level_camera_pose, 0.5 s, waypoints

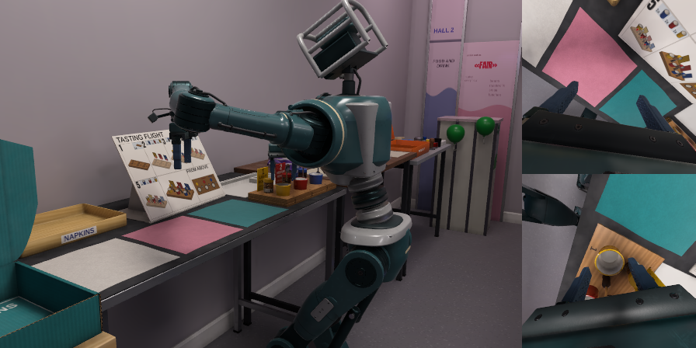R 84 324 1625, 0 100 0, -100 0 -8, 67. L -234 224 1341, 0 100 0, 9 0 100, 105. Base. Camera 1263, 0 19 98, 100 0 0
R521581656500600500400500492067 L441556585500600500509500600105 B500500500

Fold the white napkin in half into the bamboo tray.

R521570656500600500400500492067 L443557583500600500452500588097
